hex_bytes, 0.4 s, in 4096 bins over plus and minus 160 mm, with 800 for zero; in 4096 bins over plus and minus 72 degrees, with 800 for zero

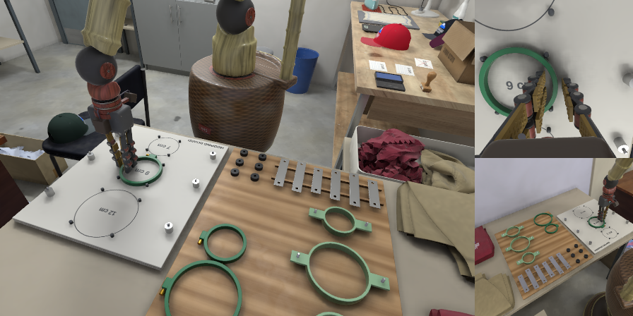R -298 521 591, 0 100 0, -95 0 32, 24. Base. Camera 559, 3 64 77, 100 -4 0

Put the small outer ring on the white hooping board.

8117CF6E57FE804815D0D800800800
